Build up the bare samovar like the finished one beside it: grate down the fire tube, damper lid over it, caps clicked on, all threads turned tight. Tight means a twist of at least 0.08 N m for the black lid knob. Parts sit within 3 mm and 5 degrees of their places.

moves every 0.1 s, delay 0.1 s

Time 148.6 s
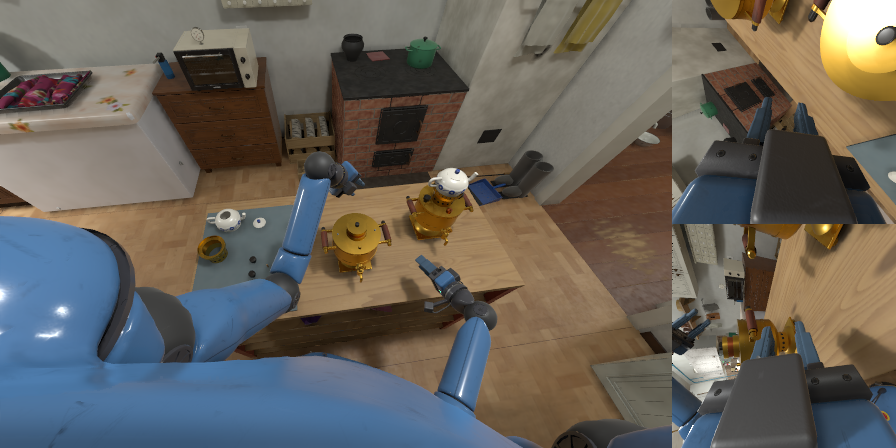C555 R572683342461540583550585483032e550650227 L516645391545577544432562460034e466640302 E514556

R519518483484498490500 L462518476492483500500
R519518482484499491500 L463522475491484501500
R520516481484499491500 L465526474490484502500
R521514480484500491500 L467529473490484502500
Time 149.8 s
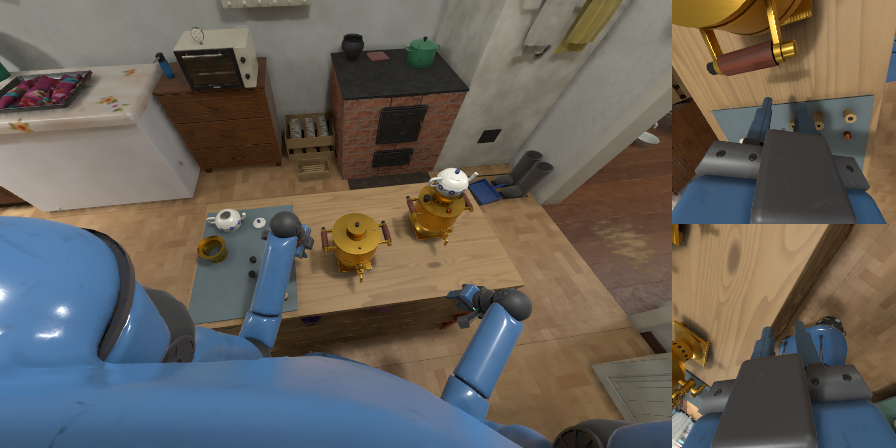C555 R599698314489595531572529437032e555651234 L473684351509598520474522406034e452651266 E514556

R520494474485504492500 L477531460488492504500
R520492474485504492500 L479528461489493504500
R517491477489503494500 L484519468491495503500
R513493482494502496500 L488511478494498502500
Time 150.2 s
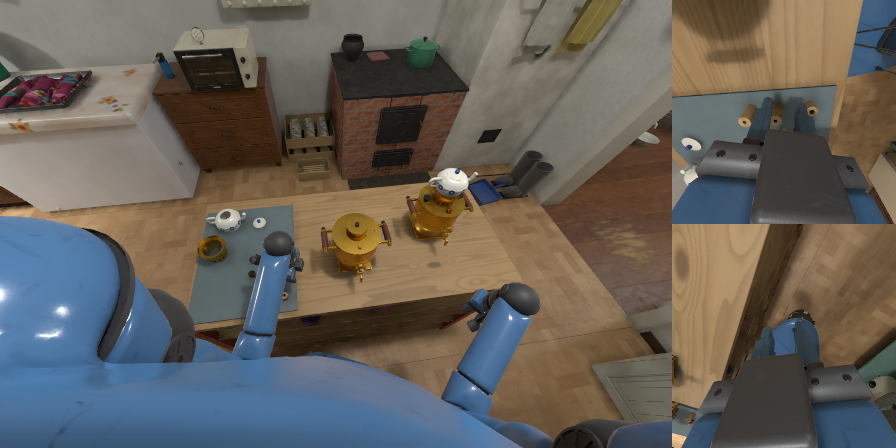C555 R608695303503599510570505429032e557651236 L463697334502600504485504401034e450651255 E514556

R508497491497500498500 L494505489
R503499498
hold
hold
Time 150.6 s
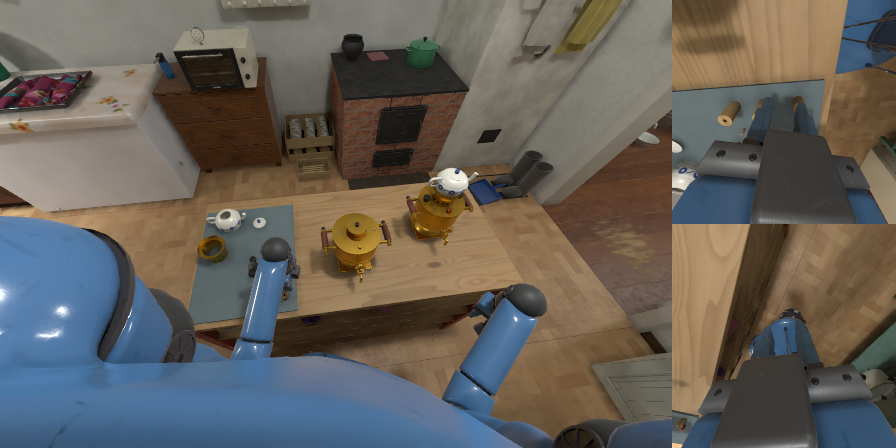C555 R611694299505600506569501428032e557651236 L461699330501600500486500401034e450650252 E514556

hold
hold
L499499500
hold
hold
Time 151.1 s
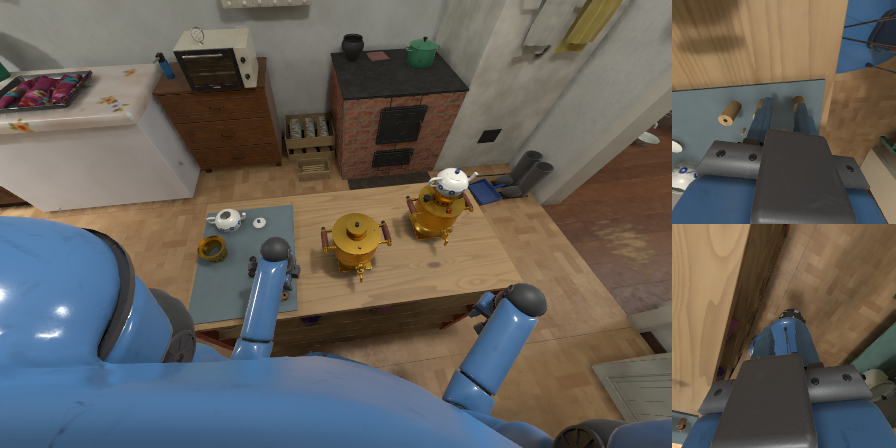C555 R611694299505600506570501428032e557651236 L461699330501600500486500401034e450650252 E514556

hold
R500498500 L500498500
R500491499e500491500 L500491500e500491500
R500483499e500482500 L500483500e500482500
R499477500e500478500 L500477500e500478500
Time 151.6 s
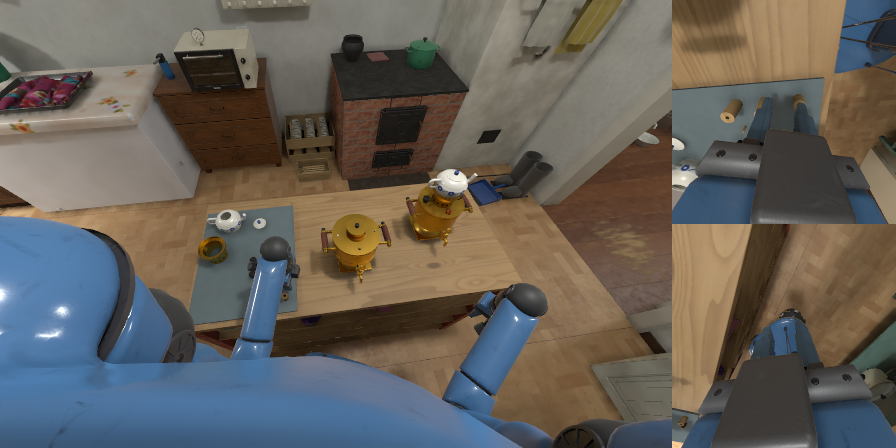C555 R611693299505600506570501428032e557652236 L461698330501600500486500401034e450651252 E514556

R499475500e501479501 L500475499e500479501
R500476500e501480501 L500475500e500480501
R500479500e500480500 L500479500e500480501
R500485500e499480499 L500485500e500480499
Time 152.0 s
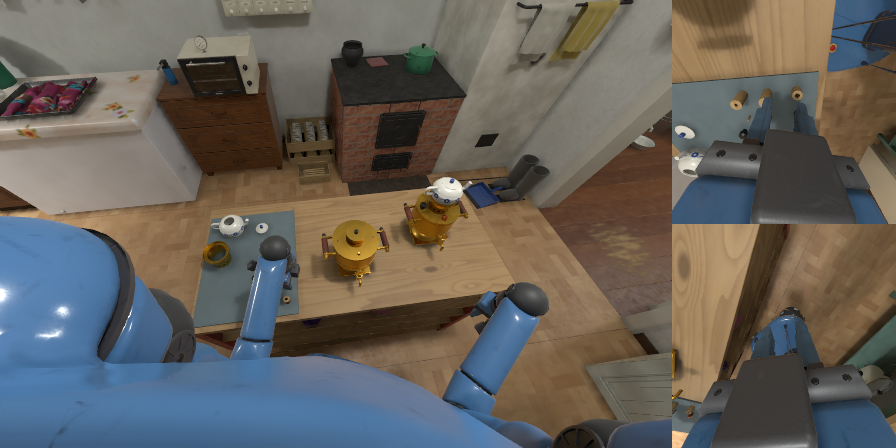C555 R611692299505600506570501428032e557652236 L461697330501600500486500401034e450651252 E514556

Re499486499 Le500486499
hold
hold
hold
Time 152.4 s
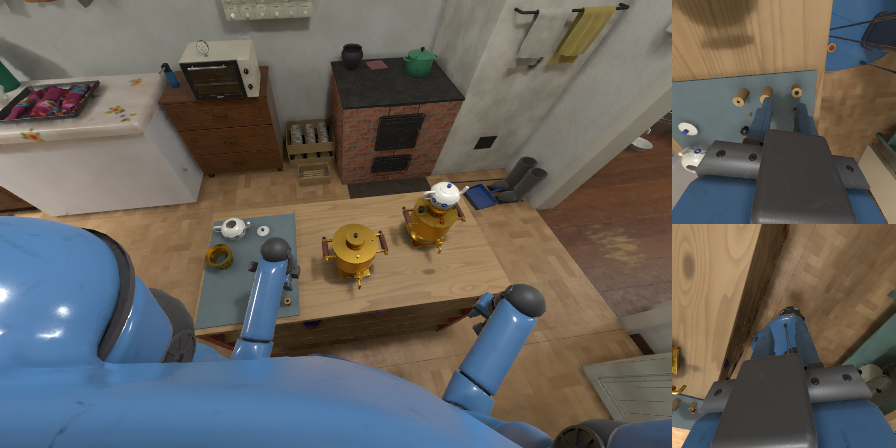C555 R611695299505600506570501428032e557651236 L461699330501600500486500401034e450650252 E514556

hold
hold
B496505500
R500499500 B490514499
B483523499
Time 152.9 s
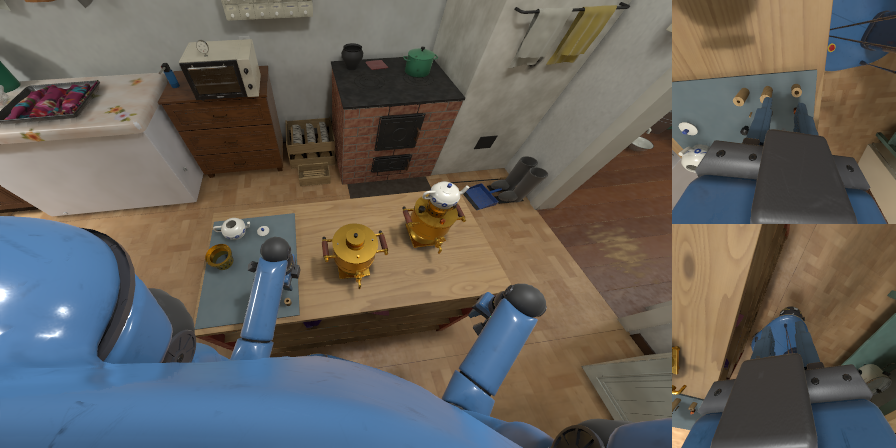C555 R610695299505600506570501428032e556651236 L460699330500600500486500401034e449650251 E514556

B479529499
B477531499
B478530499
B482524499
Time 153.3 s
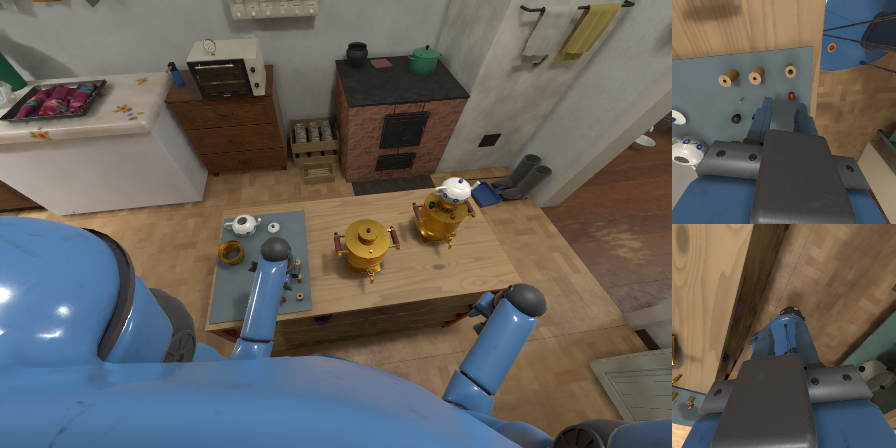C555 R610694299505600506570501428032e554651235 L460699330500600500486500401034e447650251 E514556

B489516499
hold
hold
hold
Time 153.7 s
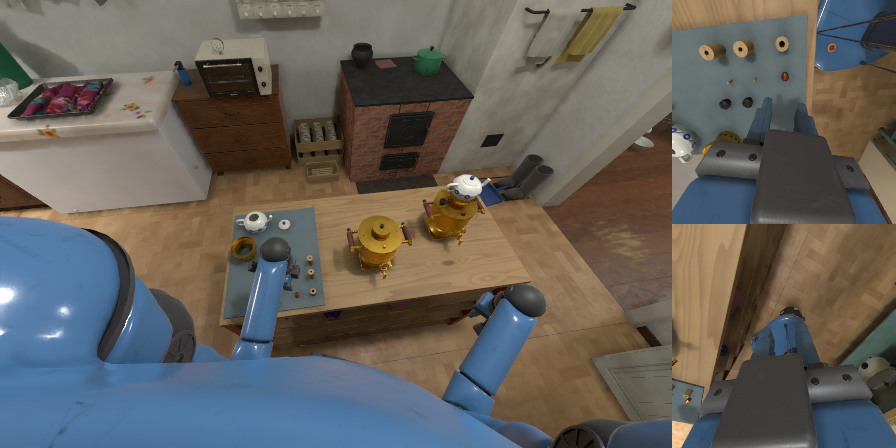C555 R612694299506600506570500428032e559651237 L462699331501600500486501401034e452650253 E514556

hold
hold
hold
hold
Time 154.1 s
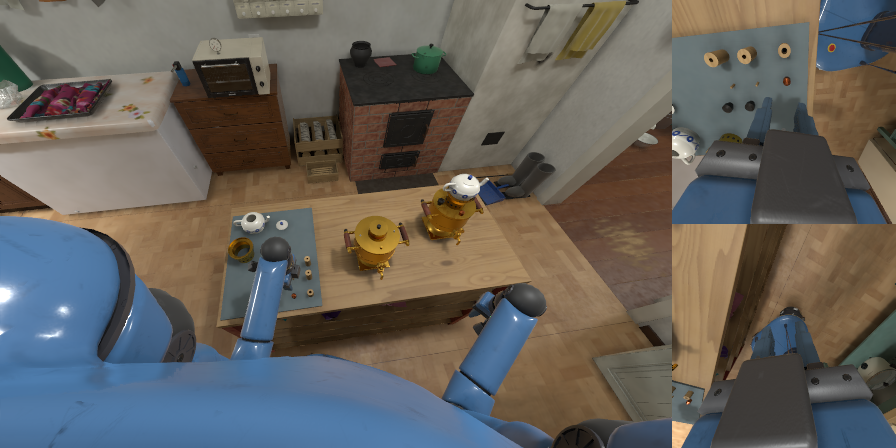C555 R610695299505600506570501428032e556651236 L460699330500600500486500401034e449650251 E514556

hold
hold
hold
L500508500500499500500
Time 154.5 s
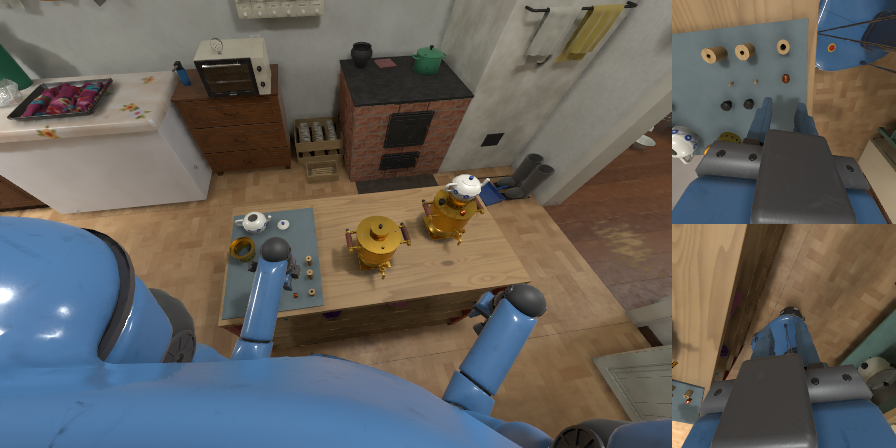C555 R611694299505600506570501428032e557651236 L461699330501600500486500401034e450650252 E514556

L498517500500497500500
L498526500500492500500
L500533499500488500500
L502535498500487500500
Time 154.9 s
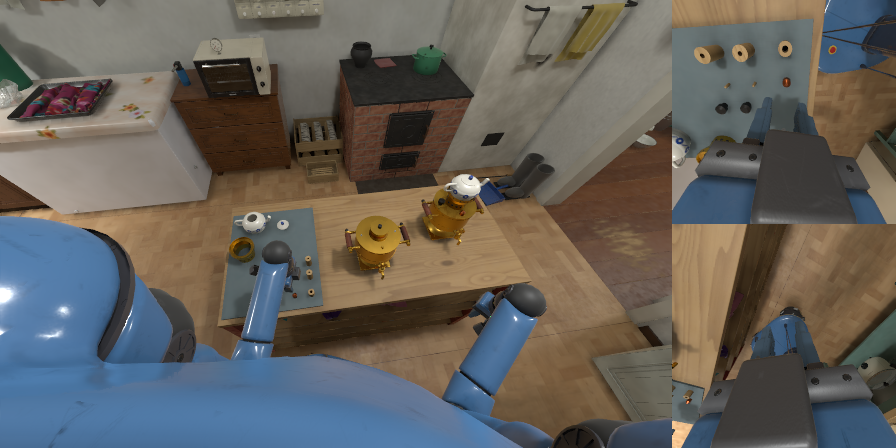C555 R611694299505600506570501428032e557651236 L461706331500600500492500400034e450650252 E514556

L502532497501487500500
L502524498501490501500
L501516498500494501500
L500509499
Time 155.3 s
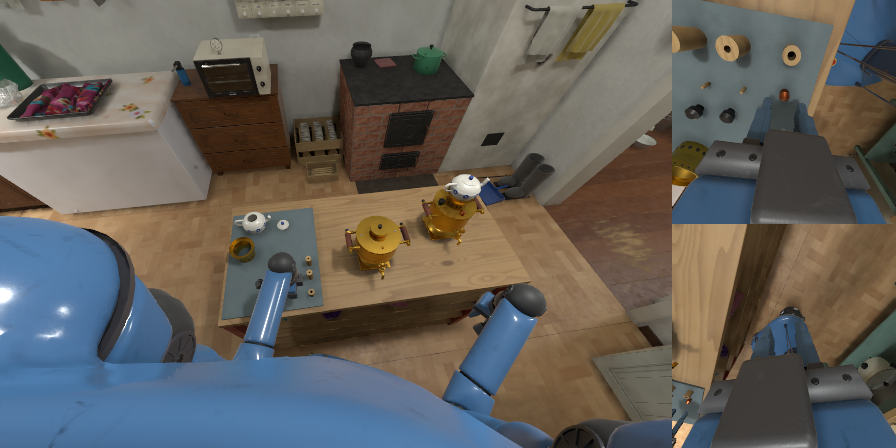C555 R611694299505600506570501428032e557651236 L461720329500600500510500401034e449650251 E514556

L500503500500499500500
hold
hold
hold
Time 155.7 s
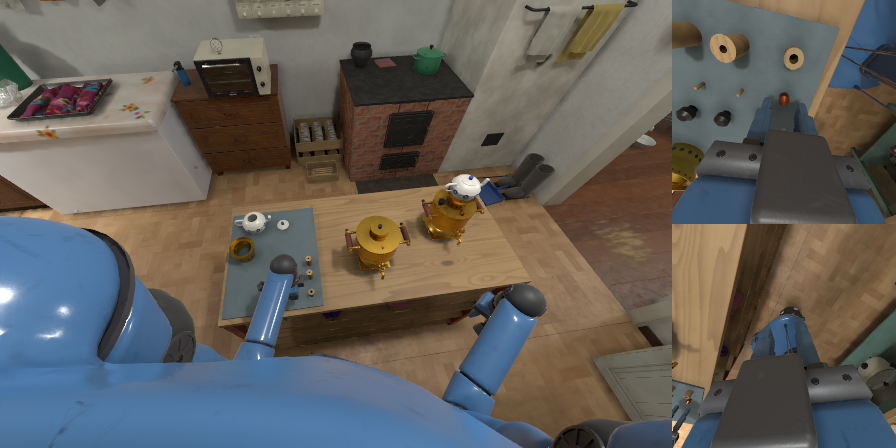C555 R611694299505600506570501428032e557651236 L461722329499600500513500401034e449650251 E514556

hold
L499500499
L498500499
hold
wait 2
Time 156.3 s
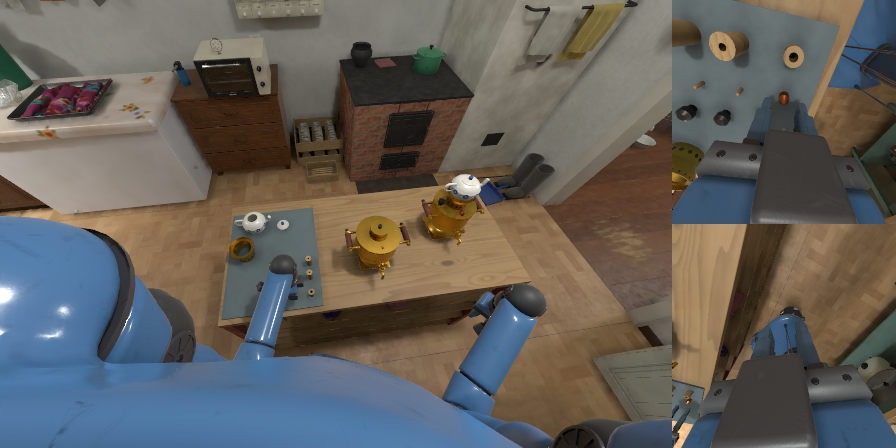C555 R611694299505600506570501428032e557651236 L461722329500600500513500401034e449650251 E514556

L499509500
L498517499500500499500
L499519499
L500516500500500500466
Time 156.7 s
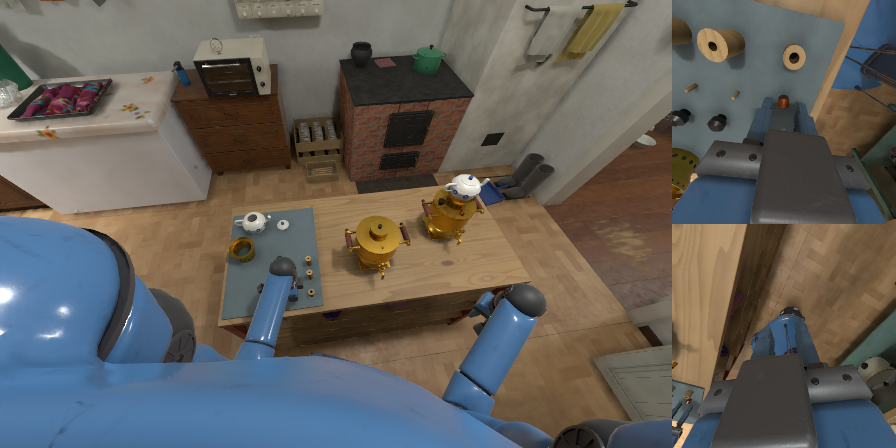C555 R611694299505600506570501428032e557651236 L460727329500600500513500401034e450650252 E514556

L500510500
L500504500
hold
hold
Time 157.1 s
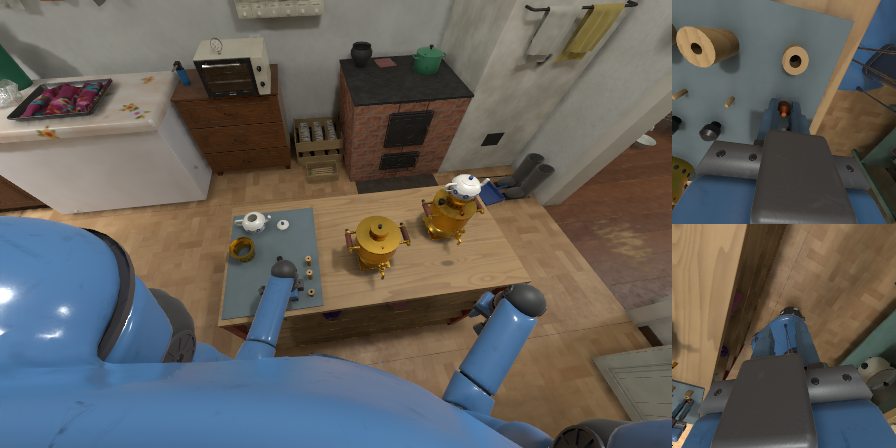C555 R611694299505600506570501428032e557651236 L460731329500600500513500401018e450650253 E514556

hold
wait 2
L500490500
L502480501500499500500
L513473502500496501500
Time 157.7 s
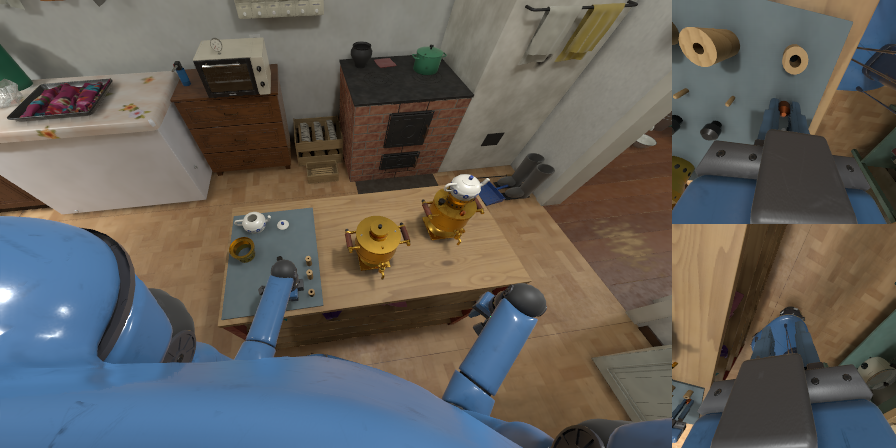C555 R611694299505600506570501428032e557651236 L461729329500600500513500401017e450650252 E514556

L525469504500493502500
L533468505500489502500
L537469506499486502500
L539470507499485502500
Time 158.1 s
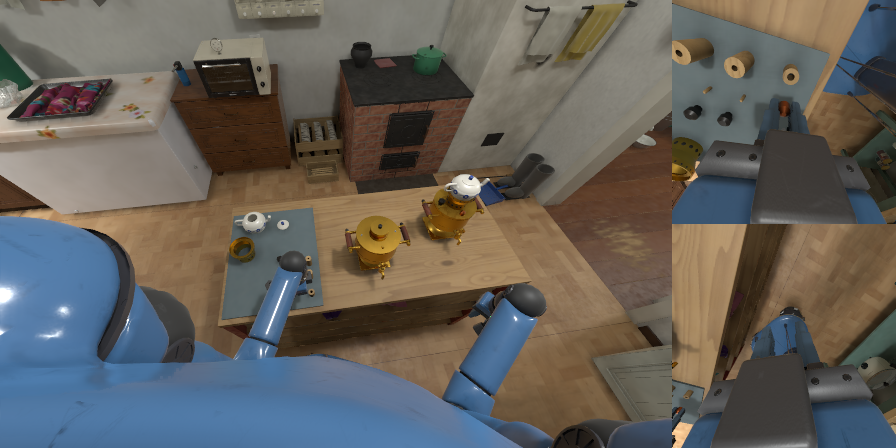C555 R611694299505600506570501428032e557651236 L470716331497600501524501403017e449650254 E514556

L539471509499484502500
L540472510499483502500
L540473510500483502500
L540473511501483501500
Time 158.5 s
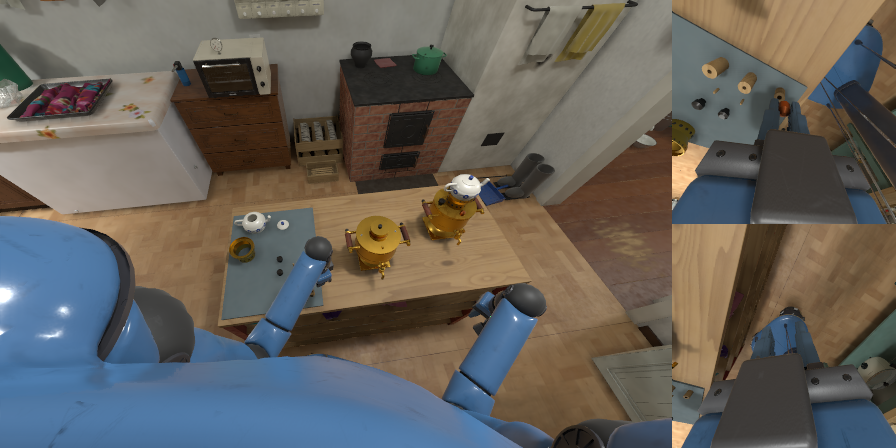C555 R611694299505600506570500428032e557651236 L487703334494600499546502411017e453651265 E514556

L540474511501483500500
L541475513501483499500
L542476515502484498500
L542477518502484497500
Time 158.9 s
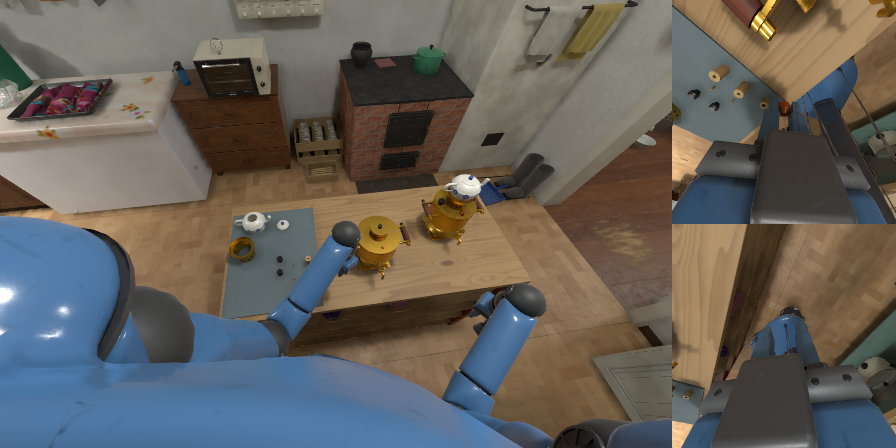C555 R611694299505600506570501428032e557651236 L503693338493600499565504424017e463649277 E514556

L542480520502484496500
L542483522501486496500
L542485523501487497500
L540486523501487498500
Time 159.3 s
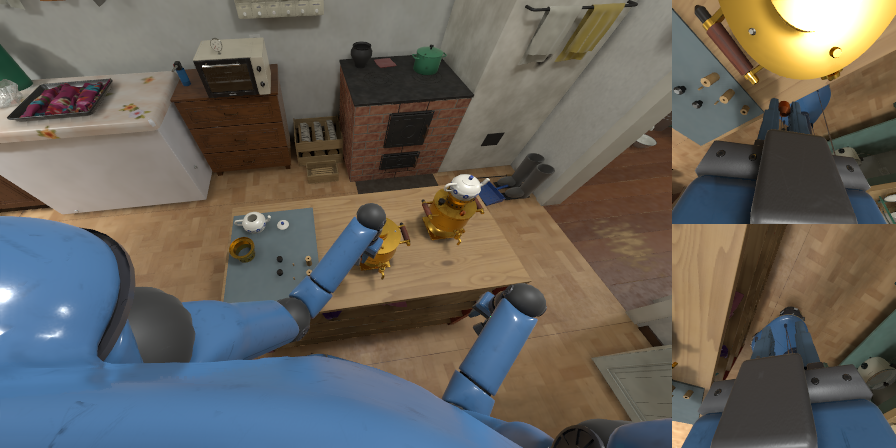C555 R611694299505600506570501428032e557651236 L524683348498600500583502444017e475643289 E514556

L537488521500488498500
L526496515500491498500
L514503507500495499500
L506504502
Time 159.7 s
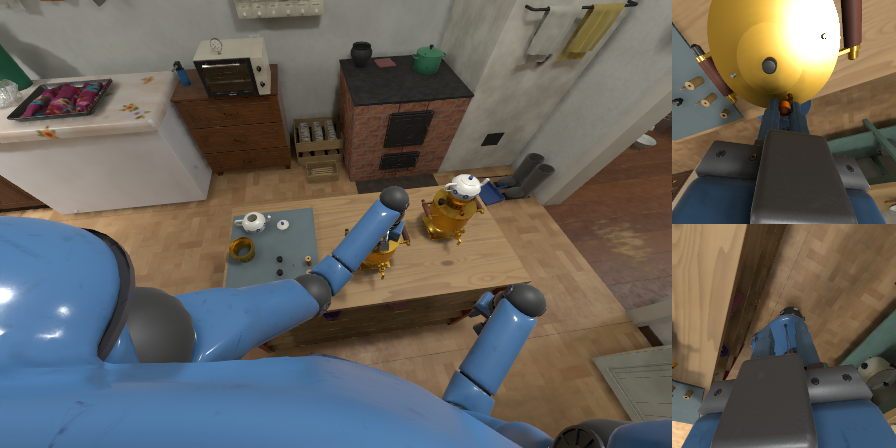C555 R611694299505600506570501428032e556651236 L539679357500600500592500460017e486635299 E514556

hold
L500500500
hold
hold
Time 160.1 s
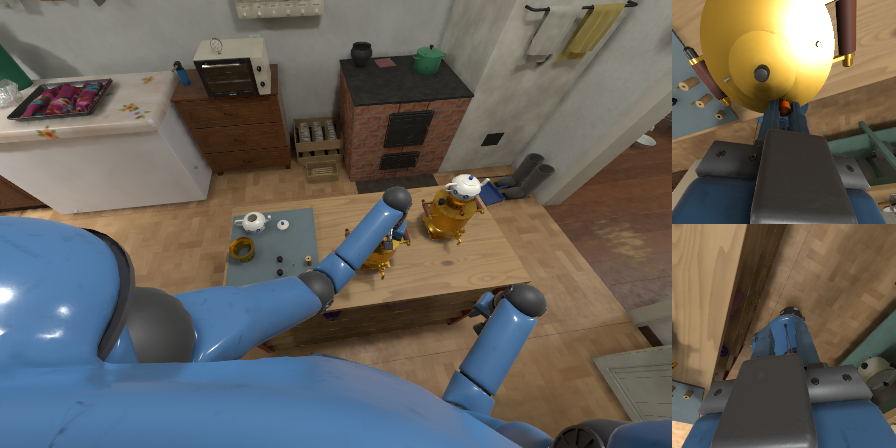C555 R611694299505600506570501428032e557651236 L542680357501600500592499461017e487634300 E514556

hold
hold
hold
L499501498
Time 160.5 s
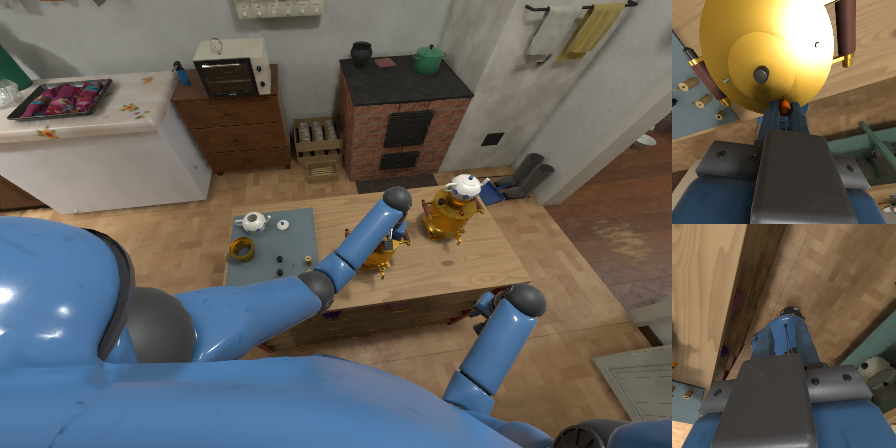C555 R611694299505600506570501428032e557651236 L541680357501600500592499461017e487634300 E514556

L499503497
L500505498
L500508499
L500509500
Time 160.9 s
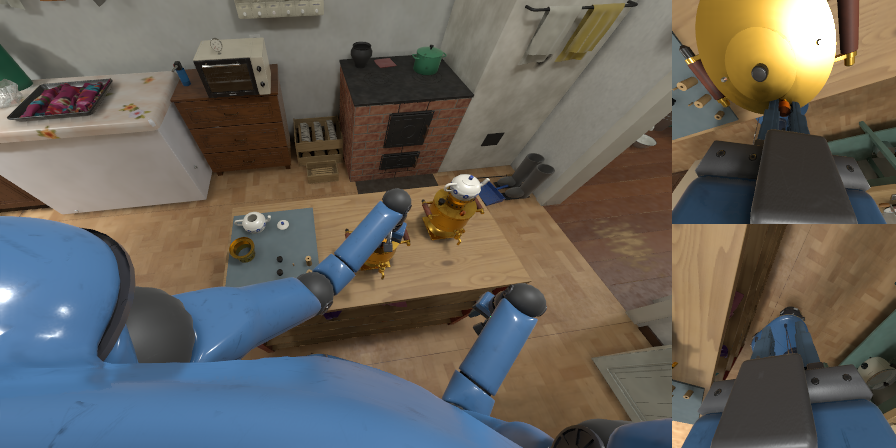C555 R611694299505600506570501428032e557651236 L541682357501600500592500461017e487634299 E514556

L500508500501499500500
hold
L499501499500500500500
L500500500
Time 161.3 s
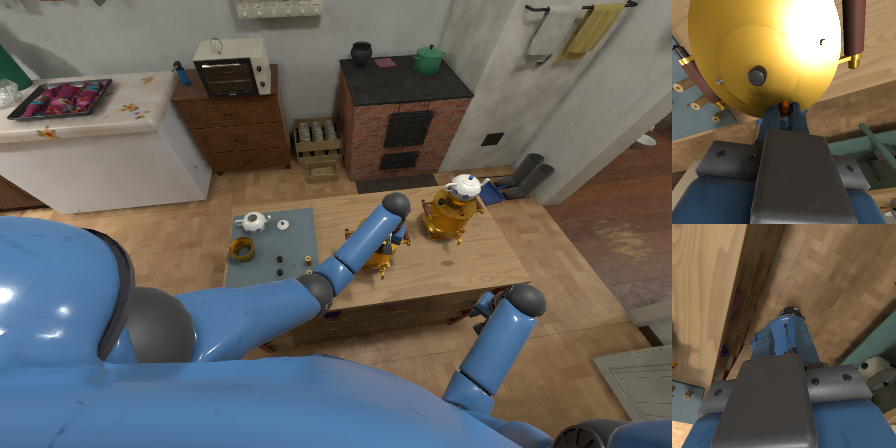C555 R611694299505600506570501428032e557651236 L541684357501600501592500462017e486635299 E514556

hold
L500500500500500500510
L500500500500500500507
hold
hold
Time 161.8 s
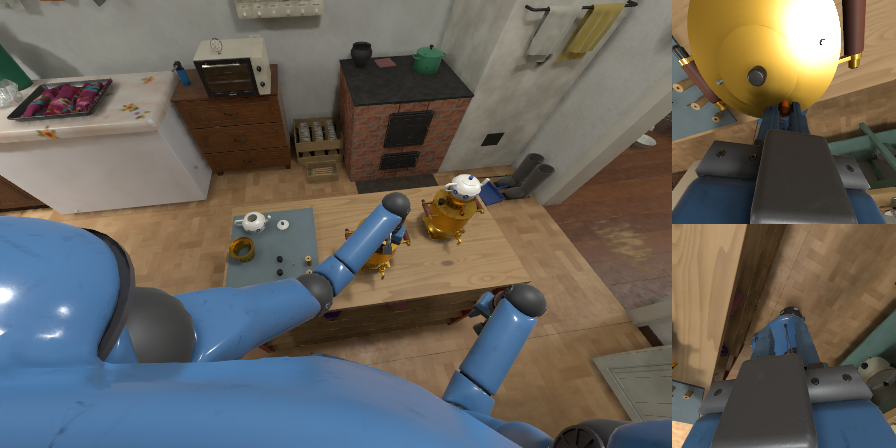C555 R611694299505600506570501428032e557651236 L541684357500600500592500462018e486635299 E514556

L500499500
L500495500
L500490501
L500487501
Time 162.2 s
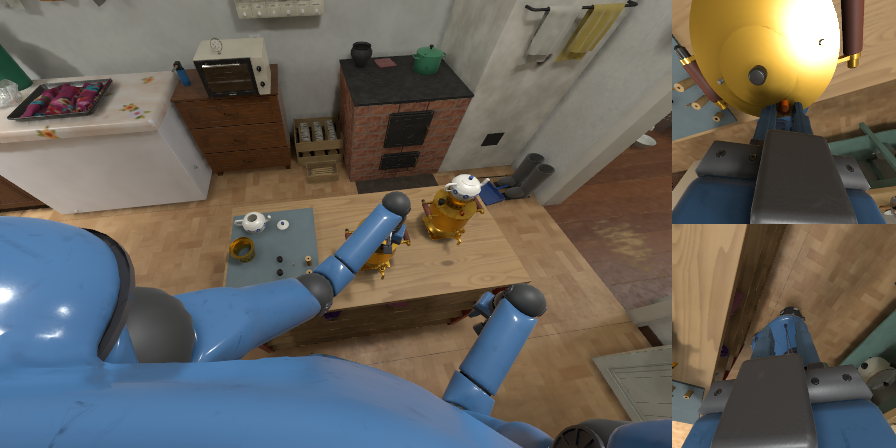C555 R611694299505600506570501428032e557651236 L541683357500600500592500462024e486635299 E514556

L500488501499500501500
L500492500
L500497500500500500500
hold
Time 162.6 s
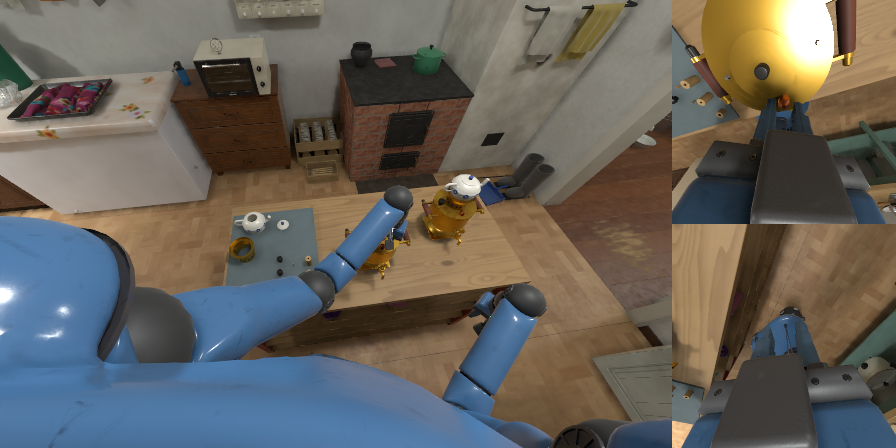C555 R611694299505600506570501428032e557651236 L541679357500600500592500462024e487634300 E514556

L500500500500500500476
hold
hold
hold
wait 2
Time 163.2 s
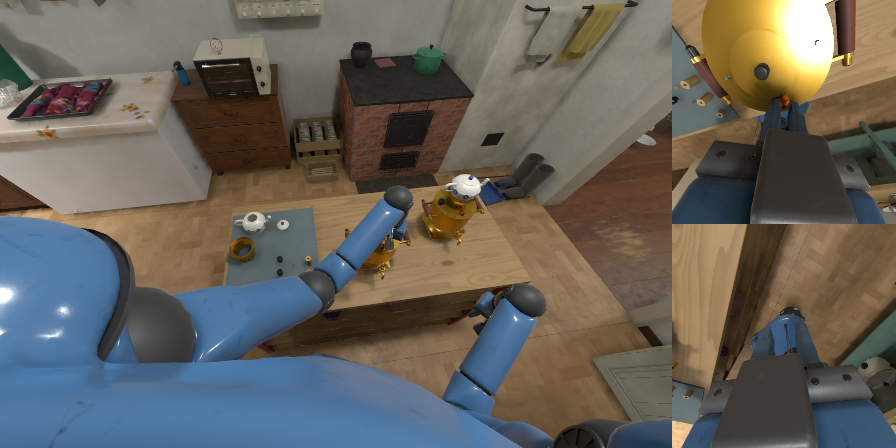C555 R611694299505600506570501428032e557651236 L542679357500600500592500462007e487634300 E514556

hold
L500502500
L500505500
L500507499
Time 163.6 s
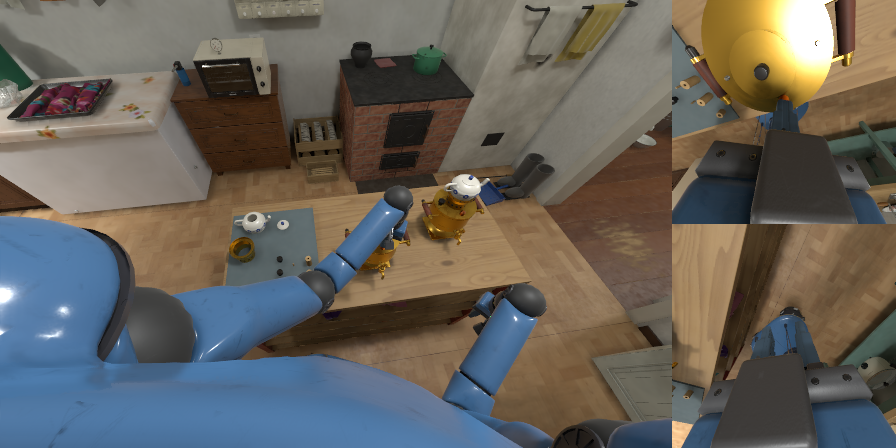C555 R611694299505600506570501428032e557651236 L542679357500600500592500462000e487634300 E514556

L500507499
L499512499
L499517499
L499522499
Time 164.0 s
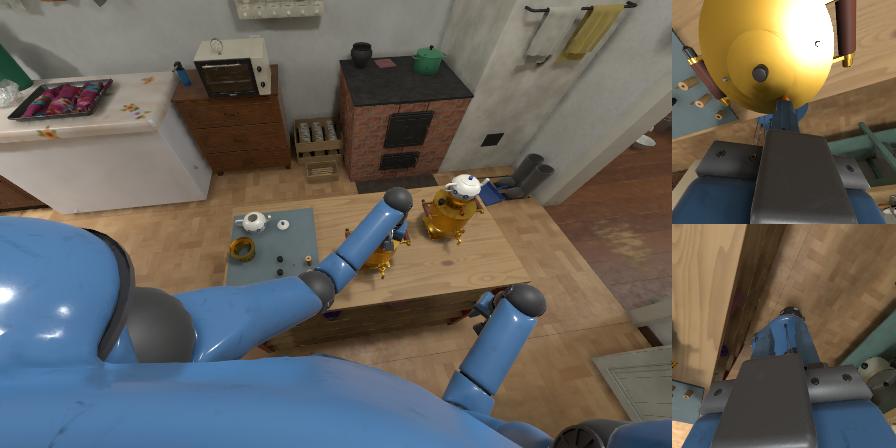C555 R611694299505600506570501428032e557651237 L542680358500600501592500462000e488634301 E514556

L499525499
L499526499
hold
hold
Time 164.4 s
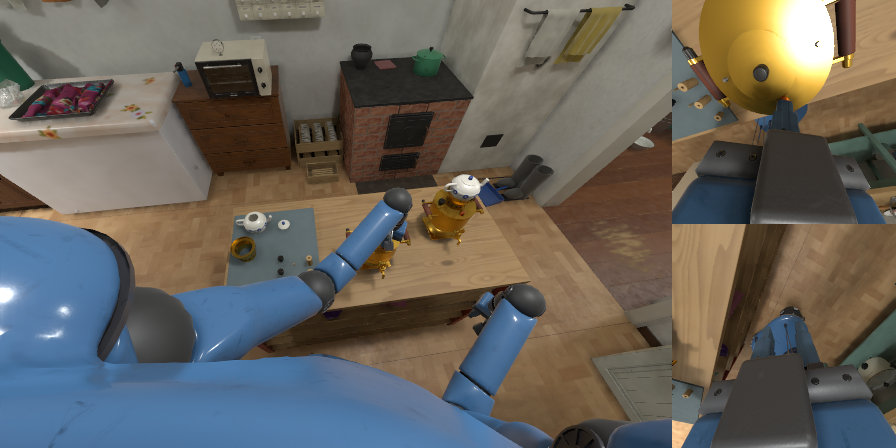C554 R611694300505600506570501428032e558651238 L543681359501600502592500462000e489634302 E514556

hold
L499516499
L498506499
L495494498499498501500
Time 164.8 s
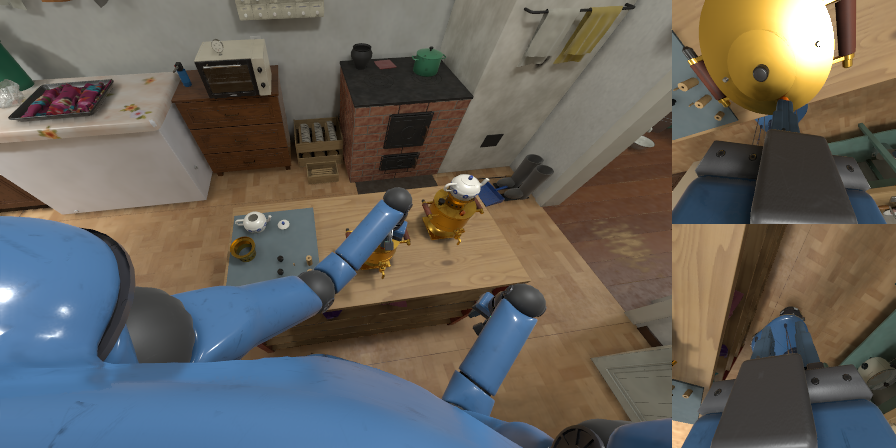C554 R611694300505600506570501428032e557651238 L542680359501600501592500462000e488634302 E514556

L489486497500496500500
L475489493500490500500
L460501488500485500540
L453509487500482500500
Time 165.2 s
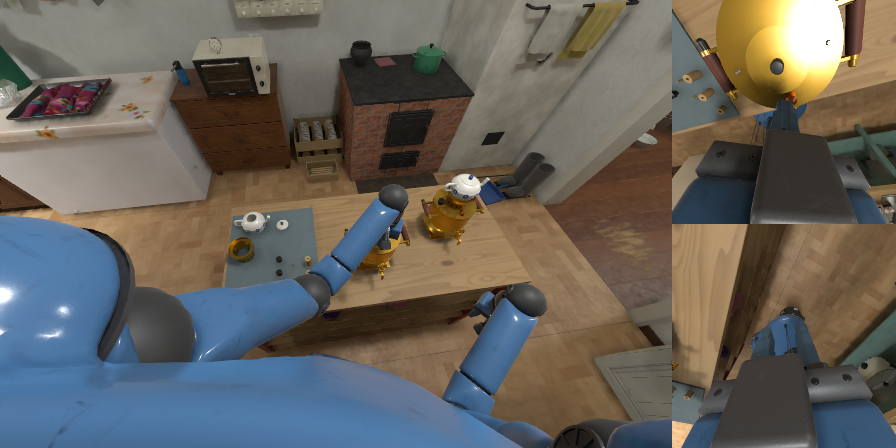C555 R610694299505600506570501428032e556651235 L536677356500600500595500469000e483636297 E514556

L452512488500482500500
L453515493499482500500
L453518497498482500500
L453519500499482500500
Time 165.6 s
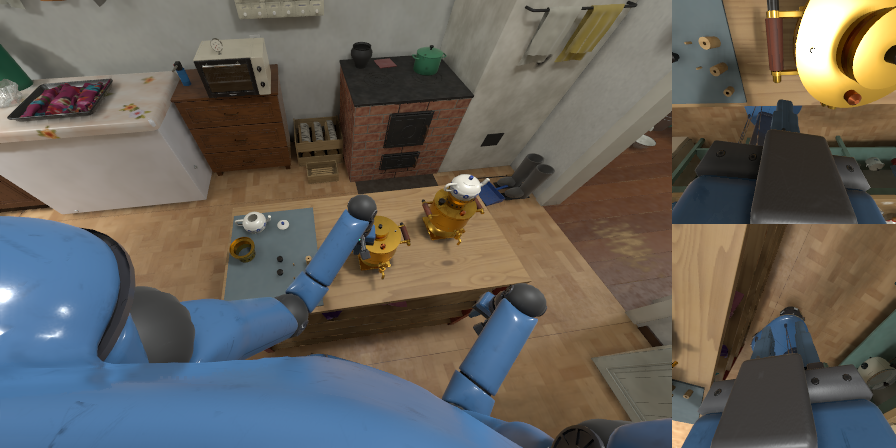C555 R611694299505600506570501428032e557651236 L515682352501600500600499496000e471644289 E514556

L452520502499482500500
L452521502500483500500
L453521502501483500500
L452522502501482501500
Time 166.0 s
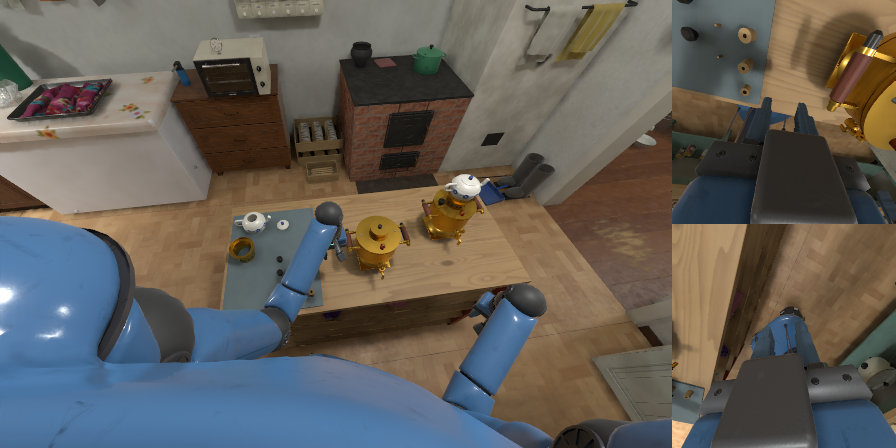C555 R611694299505600506570501428032e557651236 L497690352502600498598499521035e460648282 E514556

L453523502501482501500
L454524501501482501500
L454523500501482501500
L454524499501482501500
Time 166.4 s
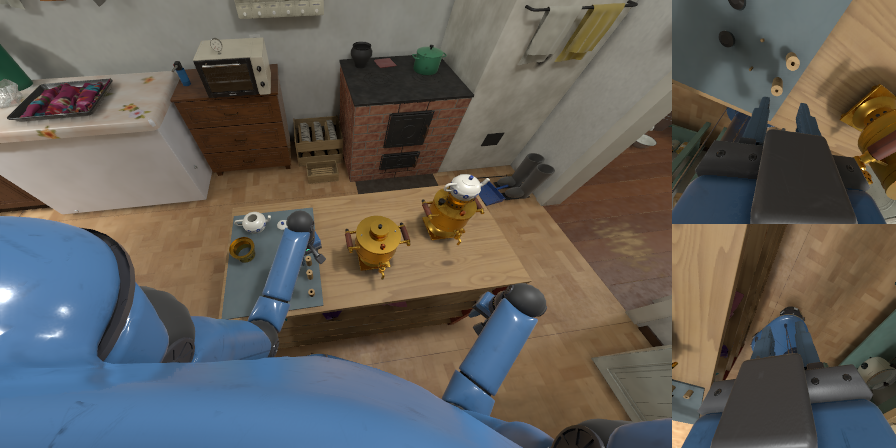C555 R611694299505600506570501428032e557651236 L473701353502600500587499549040e454650275 E514556

L454524498501482501500
L455524498500483501500
L459524498499484501500
L470521498499488501500
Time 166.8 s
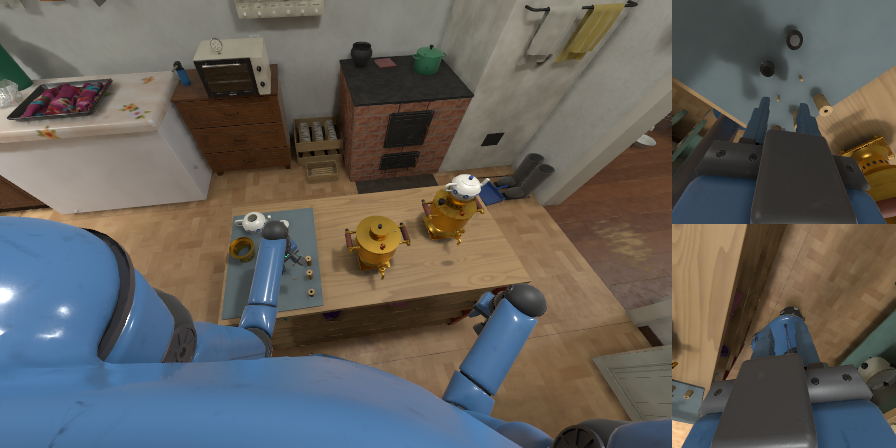C555 R611694299505600506570501428032e557651236 L453712352501600501570499571040e451650272 E514556

L482515499499493501500
L492508500
hold
L500500500
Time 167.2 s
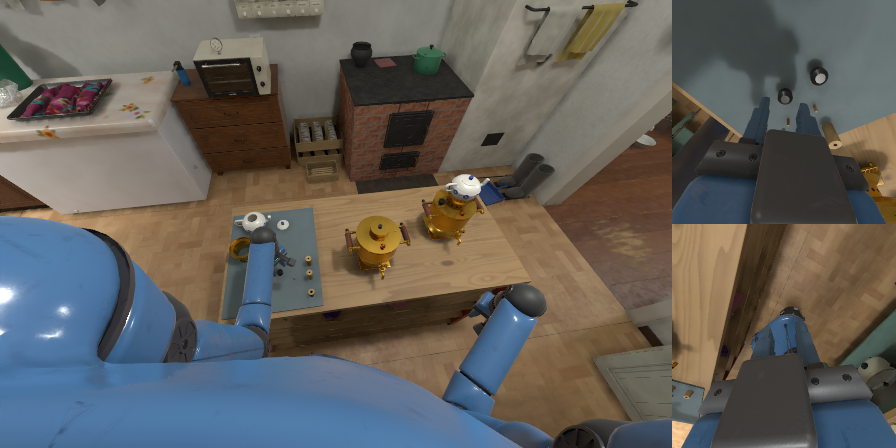C555 R611694299505600506570501428032e557651236 L444719352500600499561501579040e450650273 E514556

hold
hold
L500509501
L500517501501499499500
L500519501
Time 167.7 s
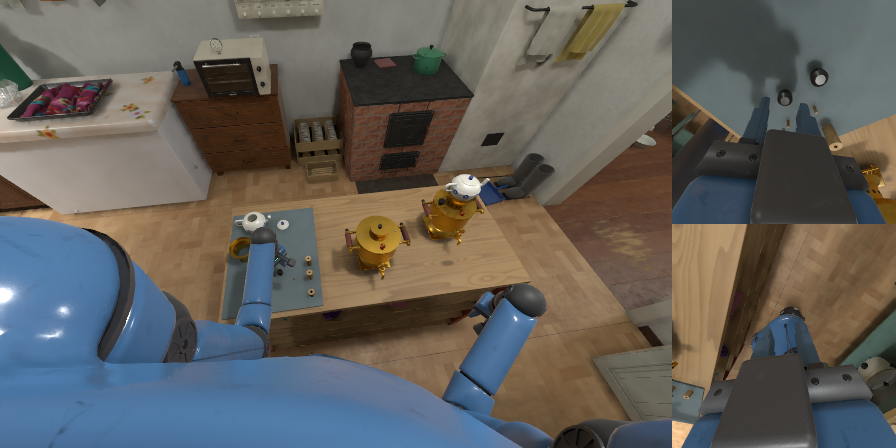C555 R611694299505600506570501428032e557651236 L444719352500600500561501579040e450650274 E514556

L500516500500500500460
L501509500
L501503500
L500501500
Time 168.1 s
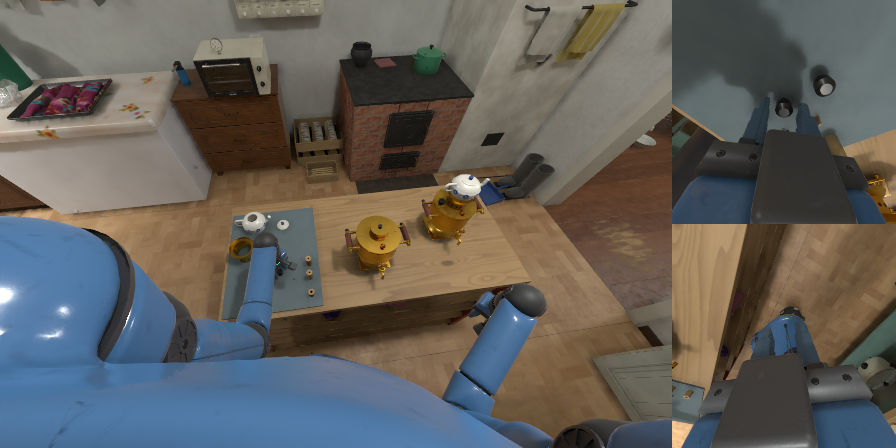C555 R611694299505600506570501428032e557651236 L444727352500600500561500580040e450650275 E514556

hold
hold
hold
hold
L500490500
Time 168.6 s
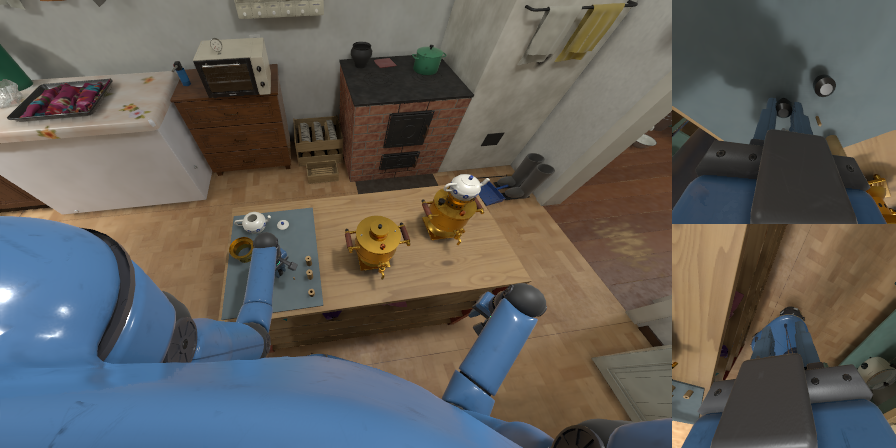C555 R611694299505600506570501428032e557651236 L444727352500600500561500580023e450650275 E514556

L503479501500499500500
L516472506500495500500
L530470512500490500500
L538468515500487501500
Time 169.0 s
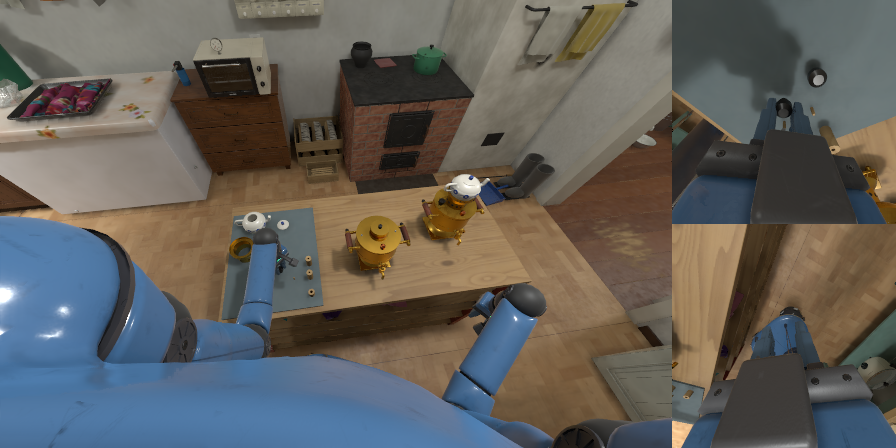C555 R611694299505600506570501428032e557651236 L447720353500600500558500582023e451650274 E514556

L540468515500485501500
L540468514500483501500
L539468514499483501500
L539469513499482501500
